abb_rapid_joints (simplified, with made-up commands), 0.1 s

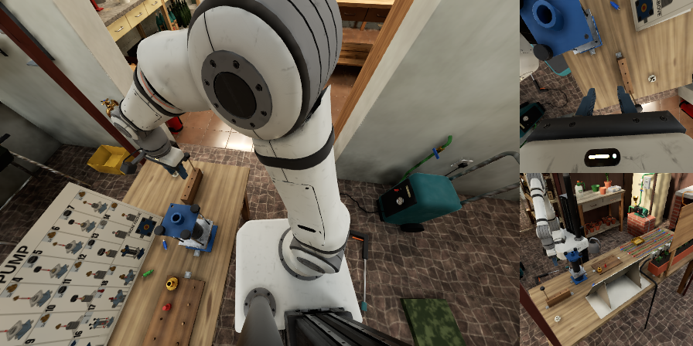R joints -59 17 110 0 54 84, 305 403 297, -1 -1 -100, 44 90 -1, 40. Torso joints 532. Base. Camera -8 147 788, 52 -3 -85, -5 -100 0
MoveAbsJ [-58.6,17.3,109.7,0.2,53.5,84.3], v10, fine, tool0;
g_MoveTo 40.2;
Set_torso [532.2];
Set_base [0.0,0.0,0.0];

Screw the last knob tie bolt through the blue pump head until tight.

MoveAbsJ [-55.9,21.0,106.3,-0.1,52.6,72.5], v300, fine, tool0;
